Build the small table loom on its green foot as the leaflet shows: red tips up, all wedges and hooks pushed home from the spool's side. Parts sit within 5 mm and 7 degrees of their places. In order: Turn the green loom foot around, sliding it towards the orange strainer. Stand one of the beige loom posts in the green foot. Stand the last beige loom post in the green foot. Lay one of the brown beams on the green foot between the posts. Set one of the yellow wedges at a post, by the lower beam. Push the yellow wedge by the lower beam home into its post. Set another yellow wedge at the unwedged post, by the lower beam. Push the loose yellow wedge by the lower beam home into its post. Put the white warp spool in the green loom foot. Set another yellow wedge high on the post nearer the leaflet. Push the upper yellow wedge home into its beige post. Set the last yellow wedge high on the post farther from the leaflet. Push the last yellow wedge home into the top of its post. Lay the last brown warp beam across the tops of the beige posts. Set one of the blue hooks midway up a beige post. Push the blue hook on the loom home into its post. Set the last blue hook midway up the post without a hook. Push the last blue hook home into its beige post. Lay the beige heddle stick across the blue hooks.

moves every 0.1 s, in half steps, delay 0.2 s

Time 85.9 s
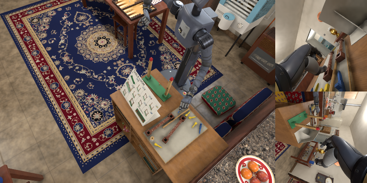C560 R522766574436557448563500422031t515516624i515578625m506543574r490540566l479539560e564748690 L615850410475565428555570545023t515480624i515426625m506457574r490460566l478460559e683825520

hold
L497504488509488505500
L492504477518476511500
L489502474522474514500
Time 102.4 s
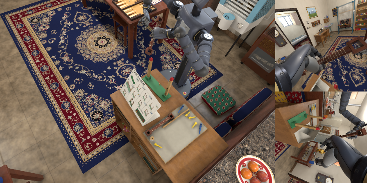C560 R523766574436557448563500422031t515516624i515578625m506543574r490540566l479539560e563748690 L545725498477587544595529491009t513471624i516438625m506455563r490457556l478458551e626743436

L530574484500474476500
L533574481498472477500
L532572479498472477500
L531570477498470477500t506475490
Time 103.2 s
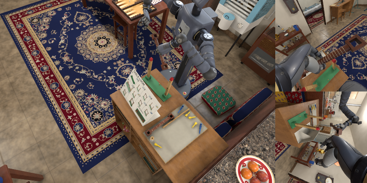C560 R522766574436557448563500422031t515516624i515578625m506543574r490540566l479539560e564747690 L559757490493593536594493534009t516471624i516438625m506455563r490457556l478458551e641746433

L534566469495468480500
L530564469496472482500t502475491
L515558474497482488500
L498552481497490493500
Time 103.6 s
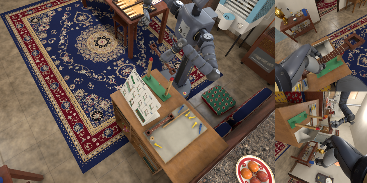C560 R523766574436557448563500422031t515516624i515578625m506543574r490540566l479539560e564747690 L567771483499594534581481556009t517471624i516438625m506455563r490457556l478458551e647749432

L490542487
L488530492
L494516496
hold
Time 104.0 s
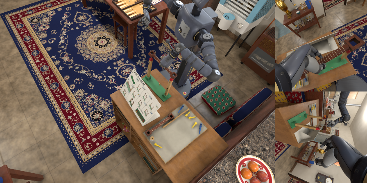C560 R522766574436557448563500422031t515516624i515578625m506543574r490540566l479539560e564747690 L567782479501595532576478561009t516471624i516438625m506455563r490457556l478458551e650752432

hold
hold
hold
hold
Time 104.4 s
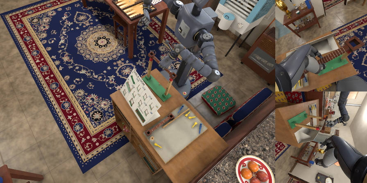C560 R523766574436557448563500422031t515516624i515578625m506543574r490540566l479539560e564747690 L566783478501595532576479561009t516471624i516438625m506455563r490457556l478458551e650752432

hold
L499502498
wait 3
L497508499490506498500e488494499
L495512498481512493500e473492499
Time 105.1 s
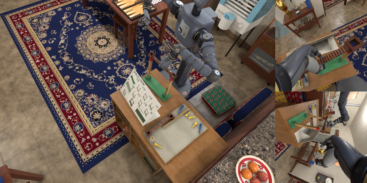C560 R523766574436557448563500422031t515516624i515578625m506543574r490540566l479539560e564747690 L566783478501595532576479561009t516471624i516438625m506455563r490457556l478458551e650752432

L495508498487510495500
L497504499
hold
L504502498500500500500
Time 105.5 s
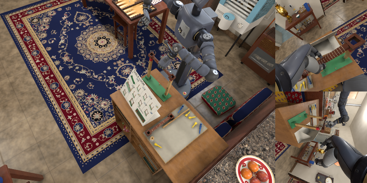C560 R522766574436557448563500422031t515516624i515578625m506543574r490540566l479539560e564748690 L565784478505597523579481558009t516471624i516438625m506455563r490457556l478458551e646752432

L502502499
Lt501475491
hold
hold
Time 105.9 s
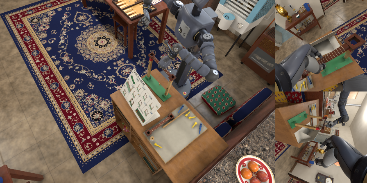C560 R523766574436557448563500422031t515516624i515578625m506543574r490540566l479539560e564748690 L566785477505597523579481558009t516471624i516438625m506455563r490457556l478458551e646752432

hold
hold
L501502502491500495500
L502508504484500490500
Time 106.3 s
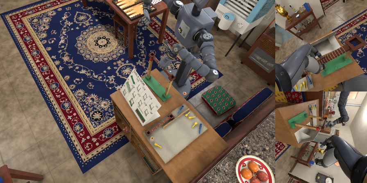C560 R523766574436557448563500422031t515516624i515578625m506543574r490540566l479539560e564748690 L566785477506597523579481558009t515471624i516438625m506455563r490457556l478458551e646752432

L500522504490500492500
L501534502
L502536499
L502530499
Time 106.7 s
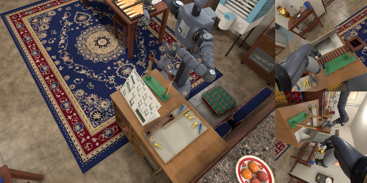C560 R522766574436557448563500422031t515516624i515578625m506543574r490540566l479539560e564748690 L566788478511598516578481560009t515471624i516438625m506455563r490457556l478458551e641752433

L503524501
L502520499
Lt502482493i503516493
Li502513495
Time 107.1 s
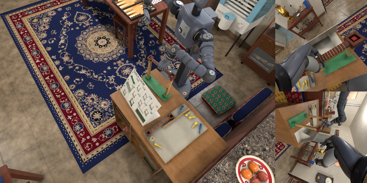C560 R523766574436557448563500422031t515516624i515578625m506543574r490540566l479539560e564748690 L566793478511598516578481560000t516462621i517448622m506455562r490457556l478458551e642754433

hold
Lt501482493i501514494
Lt502481493
hold
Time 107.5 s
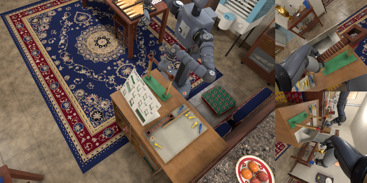C560 R523766574436557448563500422031t515516624i515578625m506543574r490540566l479539560e564748690 L566793478511598517578481560000t516462622i517448622m506455562r490457556l478458551e642754433

hold
Lt502480492i499515493
L499496503
L499486503
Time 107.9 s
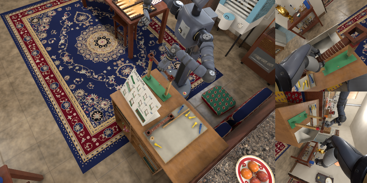C560 R523766574436557448563500422031t515516624i515578625m506543574r490540566l479539560e564748690 L566793477511598516578481560000t516461622i521449623m506455562r490457556l478458551e642754433

L500478500
L500474500t505480491i503514494
L500474500
L501474502
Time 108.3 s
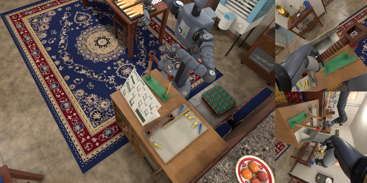C560 R523766574436557448563500422031t515516624i515578625m506543574r490540566l479539560e564748690 L566789478511598517578481559000t515461622i517449622m506455562r490457556l478458551e642753433

L499480503
L499488503
L500496500
hold
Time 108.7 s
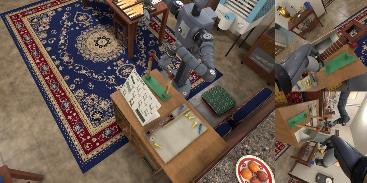C560 R522766574436557448563500422031t515516624i515578625m506543574r490540566l479539560e564748690 L566784478511598517578481559000t516461622i517448623m506455562r490457556l478458551e641752433

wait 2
L500506500
L500514500
L500520500
L502522499
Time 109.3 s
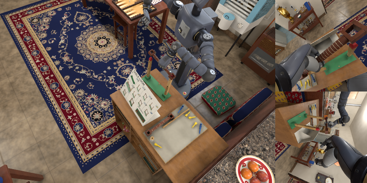C560 R523766574436557448563500422031t515516624i515578625m506543574r490540566l479539560e564748690 L566784478511598517578482559000t516461622i517448623m506455562r490457556l478458551e641751433

L501522502497500499500
L502520504494502496500t504487495i501508497
L502518504492502493500t504488496i501507498
L502516504492502493500
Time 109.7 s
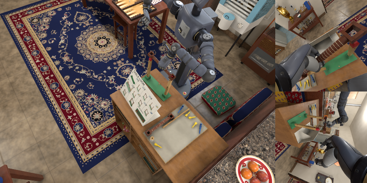C560 R523766574436557448563500422031t515516624i515578625m506543574r490540566l479539560e564748690 L566789478511598516578482560000t516461622i517448623m506455562r490457556l478458551e641753433

L500514504490502493500i501508497
L502512504490502493500t502486494i502512495e477490504
L501508502494502496500t502484493i503515494
L501506502497502497500t502481491i503516492
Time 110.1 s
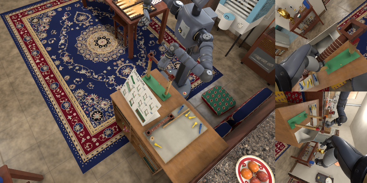C560 R522766574436557448563500422031t515516624i515578625m506543574r490540566l479539560e564748690 L567792478517598509578481559000t518461622i517447624m506455562r490457556l478458551e637754433

Li502516492
Lt501480492i500518492
Li500517493
hold
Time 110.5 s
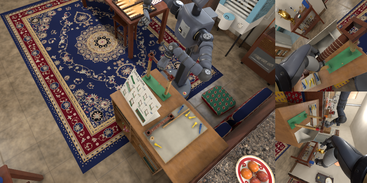C560 R523766574436557448563500422031t515516624i515578625m506543574r490540566l479539560e564747690 L567793478519598505579481559000t519460622i520449623m506455562r490457556l478458551e635753434

hold
hold
L503504501499502498500
L503508503498504495500
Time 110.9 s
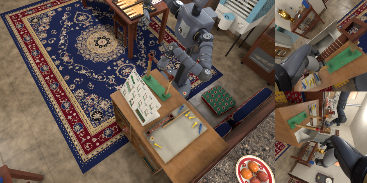C560 R523766574436557448563500422031t515516624i515578625m506543574r490540566l479539560e564747690 L567793478519598505579481559000t518460622i519448624m506455562r490457556l478458551e635753434

L502510504497504493500
L501510502494502492500
L500512500492500493500
L498514501490500493500
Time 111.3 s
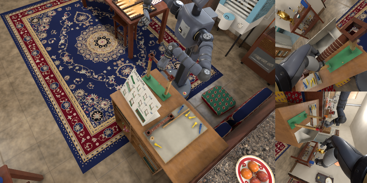C560 R523766574436557448563500422031t515516624i515578625m506543574r490540566l479539560e564747690 L568794479523597503579479557000t518460622i519448624m506455562r490457556l478458551e633753434

L500516500490500493500
L500518500494500496500
L500522500497500497500
L501522502
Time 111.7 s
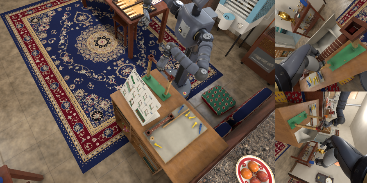C560 R522766574436557448563500422031t515516624i515578625m506543574r490540566l479539560e564747690 L568797479528596497578479559000t518460622i519448624m506455562r490457556l478458551e629754435

L501514502t503480491i502518491
hold
L502502499
Li503516493
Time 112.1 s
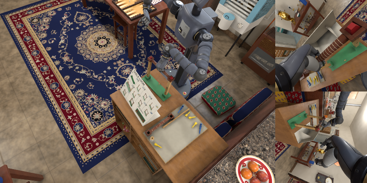C560 R522766574436557448563500422031t515516624i515578625m506543574r490540566l479539560e564747690 L568801479529595496578479559000t518460622i518448624m506455562r490457556l478458551e628756436

hold
hold
L500526500506500499500
L500552500510500498500t502480491i503517492
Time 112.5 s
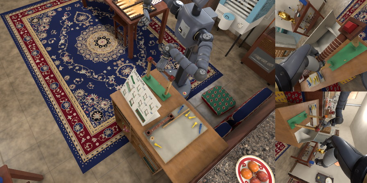C560 R523766574436557448563500422031t515516624i515578625m506543574r490540566l479539560e564747690 L568801479529595496578479559000t518460622i517448624m506455562r490457556l478458551e628756436

L500572500507502497500
L499580498
L500584500
L501586502e502526504
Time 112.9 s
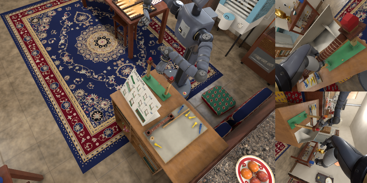C560 R523766574436557448563500422031t515516624i515578625m506543574r490540566l479539560e564747690 L568810479531595500578475557000t518460622i517448623m506455562r490457556l478458551e630760435

L501586502e502526504
L500584500501502502500e502528505
L500584500e501530508
L502586499e500532509
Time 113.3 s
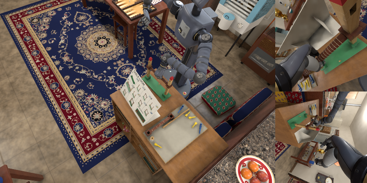C560 R522766574436557448563500422031t515516624i515578625m506543574r490540566l479539560e564748690 L568829479531595500578474557000t518460622i517448623m506455562r490457556l478458551e630767437

L502588499498502501500t501480491i503517492e498532510
L502586499e497534512
L500572500e498526510
L500554500501500502500e499518507
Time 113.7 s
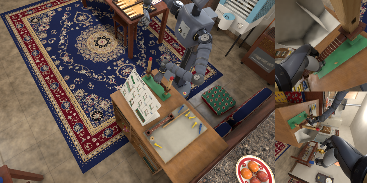C560 R523766574436557448563500422031t515516624i515578625m506543574r490540566l479539560e564748690 L568848479531595499579474556000t518460622i517448623m506455562r490457556l478458551e630775439

L500538500e500510504
L500526500
hold
hold
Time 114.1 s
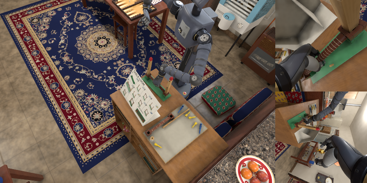C560 R522766574436557448563500422031t515516624i515578625m506543574r490540566l479539560e564748690 L568861478531595499579475556000t519460622i519448624m506455562r490457556l478458551e629780441

L502504499
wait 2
Lt500490496i500509496
Lt500501500i500501500m500500501
Lt500501500i500499500
Lt500502500i500498500
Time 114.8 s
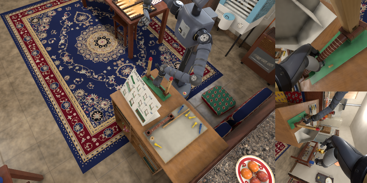C560 R523766574436557448563500422031t515516624i515578625m506543574r490540566l479539560e564748690 L568862478531595499579475556000t519460622i519448624m506455562r490457556l478458551e629781441

Lt500503500i500497500
Lt499509501i500490501m500500502r500501502l500501501
Lt497517501i498483501m500502507r500504504l501503503
Lt497513501i497485501m500503509r500501505l500501504
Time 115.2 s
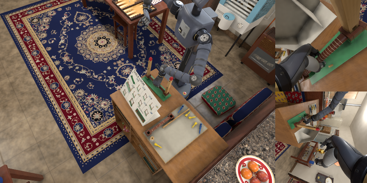C560 R523766574436557448563500422031t515516624i515578625m506543574r490540566l479539560e564748690 L568862478531595499579475556000t519463622i519445624m506455562r490457556l478458551e629781441

Lt498509501m500501509r500501503l500501503
Lt499503501i498496501m500500509r500499505l501500506
Li499498500m500499509
Lm500499509
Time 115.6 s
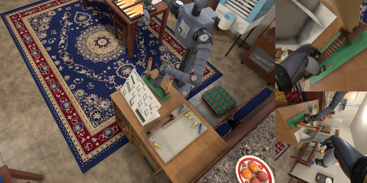C560 R523765574436557448563500422031t515516624i515578625m506543574r490540566l479539560e564748690 L568861478530595499579475556020t516478624i516429625m506458567r490459560l478460554e629780441

Lm499498510r500500502
Lm499498511r500501501
Lm499497512r500501501
L504514500m500496511r500501501
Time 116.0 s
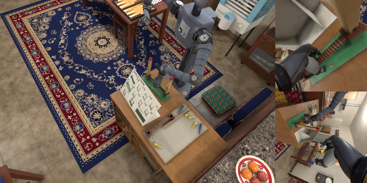C560 R523766574436557448563500422031t515516624i515578625m506543574r490540566l479539560e564748690 L568861478530595499579476556022t516479624i515427625m507458571r490458564l479460559e629780441

Lm500495511
L503510501t500495500i500504500m500498503
L500502500m500499501
L496488500i500504500m500500499
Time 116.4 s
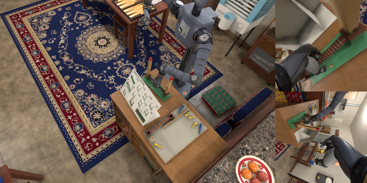C560 R523766575436557448563500422031t515516624i515578625m506543574r490540566l479539560e564748690 L568860478530595499579476556022t516479624i515427625m506457574r490460566l479460559e629780441

L489470500
L485452500t500490498i501510498m500500497r500500498l500500499
L487442499t501481495i502518495m500500497r500500497l500500497
L500448511t500498500i500502500m499500500r500500501l500501500
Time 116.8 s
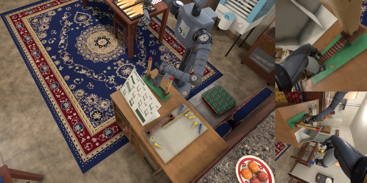C560 R522766574436557448563500422031t515516624i515578625m506543574r490540566l479539560e564748690 L566857478531595499579475556016t516475624i515431625m507457574r490460566l479460559e629779441

L525466526t499508502i499493502m500500502r500500502
L546478543m500500502l500500502e505492496
L561476558e499496498
L568472568499498498500t500502500e494504501
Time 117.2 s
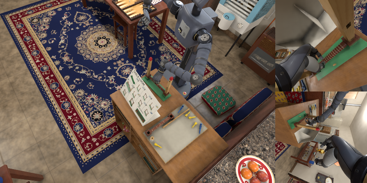C560 R522766574436557448563500422031t515516624i515578625m506543574r490540566l479539560e564748690 L567846481531595499579475556006t516468623i516437624m506457573r490460566l479461559e629776439

L570470572498494495500e478514510
L564468563499486492500e466518517
L553468551499476492500e458516523
L538470531497468493500e453498517
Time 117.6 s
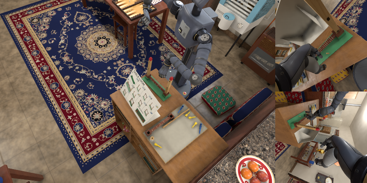C560 R523765574436557448563500422031t515516624i515578625m506543574r490540566l479539560e564748690 L582839495531595499578475557014t515474624i515433625m506457574r490460566l479461560e627777441

L526474510497464493500e459474507
L519476494499462492500e474458496
L516478482499462492500e486448489
L516480473499462492500e500442480
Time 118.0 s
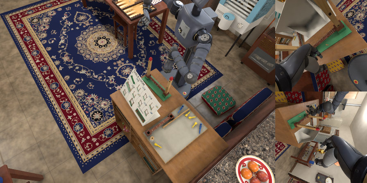C560 R522766574436557448563500422031t515516624i515578625m506543574r490540566l479539560e564748690 L591832503535593505562473574014t515474624i515433625m506457574r490460566l479461560e619777444

L518480466501462493500e518440477
L519478463501464493500e527440477
L521478460501464493500e536438477
L522478455501464493500e545436478
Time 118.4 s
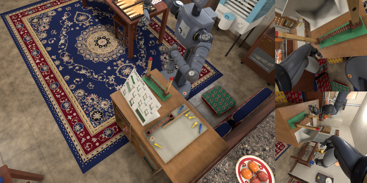C560 R522766574436557448563500422031t515516624i515578625m506543574r490540566l479539560e564748690 L595827498537592516536470588014t515474624i515433625m506457574r490460566l479461560e619765440

L523478453501464493500e556452479
L525480449503464492500e569468482
L526480445503464492500e577480485
L528480441503464492500
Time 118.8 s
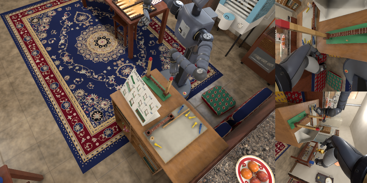C560 R522766574436557448563500422031t515516624i515578625m506543574r490540566l479539560e564748690 L600821488536590527509468594014t515474624i515433625m506457574r490460566l479461560e629754435

L530482440504464489500
L531482438504464489500
L531482433503466488500
L534486430505466487500
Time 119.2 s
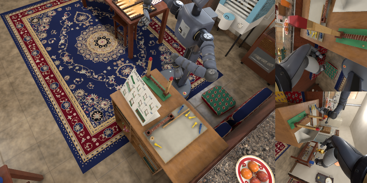C560 R523766574436557448563500422031t515516624i515578625m506543574r490540566l479539560e564747690 L606816476532586539480466592014t515474624i515433625m506457574r490460566l479461560e647751432

L537490426504466485500
L540498423504468480500
L540510418505472478500
Re499500498 L540524414504478474500e512496501
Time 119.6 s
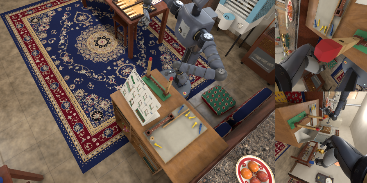C560 R523766574436557448563500422031t515516624i515578625m506543574r490540566l479539560e564747690 L613812461528582550453466581014t515474624i515433625m506457574r490460566l479461560e663750433

L538538413500486471500e487492495
L530552416497496469500e464496492
L525566419493504470500e449504490
L517572420491510475500e440514494
